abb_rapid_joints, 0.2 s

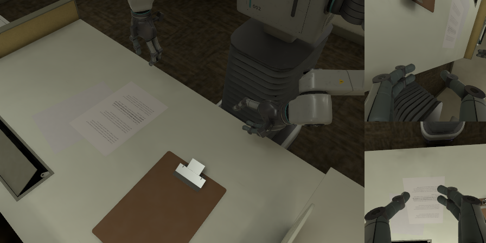R joints 130 48 -110 113 106 -84 -28, 580 -211 192, -1 0 -100, 0 100 0, 55, tips 0 -40 146, 12 32 147, -12 32 147. L joints 100 71 -90 122 120 -53 133, 536 170 130, 1 -72 -70, 7 -69 72, 51, tips 0 40 146, 12 -28 147, -12 -28 147. Torso joints 159. Camera 1097 410 833, -47 -41 -78, -67 74 1
T_ROB_R: MoveAbsJ [130.1,48.1,-109.6,113.5,106.5,-84.1,-28.4], vmax, fine, tool0;
T_ROB_R: g_MoveTo 55.1;
T_ROB_R: Set_thumb [0.0,-40.1,145.9];
T_ROB_R: Set_index [11.5,32.2,146.9];
T_ROB_R: Set_middle [-11.5,32.2,146.9];
T_ROB_L: MoveAbsJ [100.1,71.3,-90.4,122.1,120.3,-53.2,133.0], vmax, fine, tool0;
T_ROB_L: g_MoveTo 51.1;
T_ROB_L: Set_thumb [0.0,40.0,146.0];
T_ROB_L: Set_index [11.5,-28.2,147.0];
T_ROB_L: Set_middle [-11.5,-28.2,147.0];
Set_torso [159.2];

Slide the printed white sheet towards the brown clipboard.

T_ROB_R: MoveAbsJ [127.1,45.9,-110.2,111.2,104.1,-81.8,-28.6], vmax, fine, tool0;
T_ROB_R: g_MoveTo 46.9;
T_ROB_R: Set_thumb [0.0,-37.1,144.9];
T_ROB_R: Set_index [11.5,28.2,145.9];
T_ROB_R: Set_middle [-11.5,28.2,145.9];
T_ROB_L: MoveAbsJ [94.3,75.1,-90.5,126.6,124.8,-44.0,127.3], vmax, fine, tool0;
T_ROB_L: g_MoveTo 37.0;
T_ROB_L: Set_thumb [0.0,28.0,146.1];
T_ROB_L: Set_index [11.5,-24.7,147.0];
T_ROB_L: Set_middle [-11.5,-24.7,147.0];
